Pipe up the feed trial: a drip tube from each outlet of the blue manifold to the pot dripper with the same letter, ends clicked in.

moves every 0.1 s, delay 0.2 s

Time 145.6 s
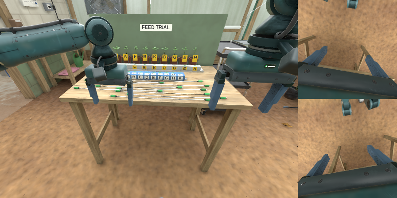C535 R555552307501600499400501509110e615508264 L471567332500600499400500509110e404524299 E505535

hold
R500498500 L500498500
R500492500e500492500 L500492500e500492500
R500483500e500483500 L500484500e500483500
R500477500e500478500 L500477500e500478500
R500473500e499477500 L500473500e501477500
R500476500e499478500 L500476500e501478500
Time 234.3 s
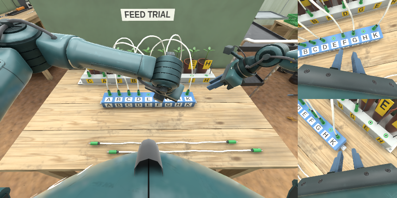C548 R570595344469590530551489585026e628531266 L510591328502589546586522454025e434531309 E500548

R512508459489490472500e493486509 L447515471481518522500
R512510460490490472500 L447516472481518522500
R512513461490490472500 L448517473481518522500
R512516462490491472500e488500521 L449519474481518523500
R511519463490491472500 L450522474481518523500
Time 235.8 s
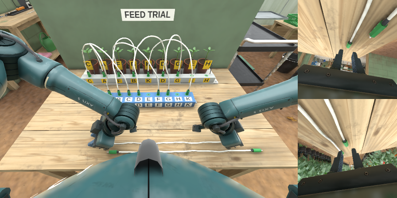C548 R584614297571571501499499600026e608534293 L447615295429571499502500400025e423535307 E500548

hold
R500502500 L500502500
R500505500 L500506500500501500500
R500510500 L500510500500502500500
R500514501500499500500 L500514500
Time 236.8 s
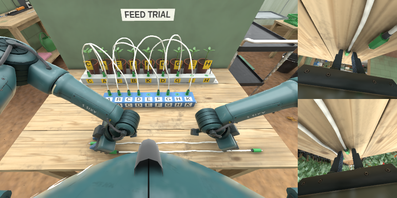C548 R584621297571571501498500600024e606538294 L447621295429570500499499400023e425540308 E500548

hold
hold
hold
R500498501500500502500 L501499502501500498500
R499495501500500506500 L502496502501500494500
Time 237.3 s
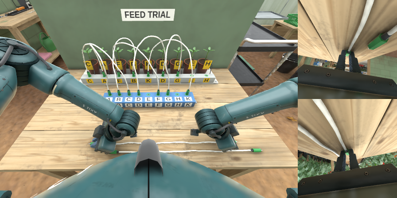C548 R584621297571571501498500600012e606538294 L447621295429570500499499400011e425540308 E500548

R497490504500500511500 L505490504500500488500
R495484508500501518500 L509483508500499482500
R494480515500502525500e539490455 L513478513501497476500
R494477521500502530500e540499446 L517475518501496471500
R495475526501504531500e533501448 L521475523502494468500
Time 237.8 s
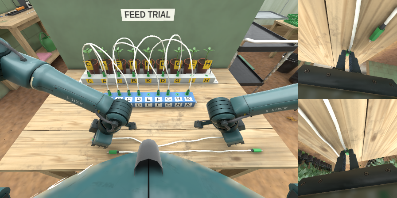C548 R582615301549587500500500600012e619533281 L451615299450587500501501400011e411532302 E500548

R494474530502505532500e523501457 L523475527503491468500
R492475532504507531500 L526476528505488469500
R492477531505509530500 L529477527506486470500
R491478530505511528500 L531478525507483472500
R491478529505512527500 L532479525509480474500
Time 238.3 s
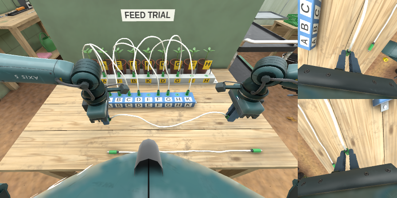C548 R579603315499600502510499599012e630534262 L463603311501600502518502402011e393530290 E500548

R491478529506514524500 L532482524510477477500
R491478529507516521500 L532485522510475480500e502501502
R492477529507517518500 L532488520510473484500e511500511
R493477530507518515500 L531491519511471488500e520506520
R493477531507518513500 L530493518511469490500e530510527
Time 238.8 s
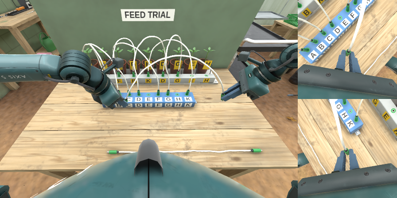C548 R573589332456587521540498592012e633536254 L482592325537587532562503421011e390533287 E500548

R494478532507518512500 L529493518511469490500e536510529
R497483535506517510500e497497509 L526495519510471491500
R501488541505515508500e494494517 L520498520508475493500
R504494547504513506500e491493524 L514503521505480495500
R506503552502510503500 L508509522503485497500
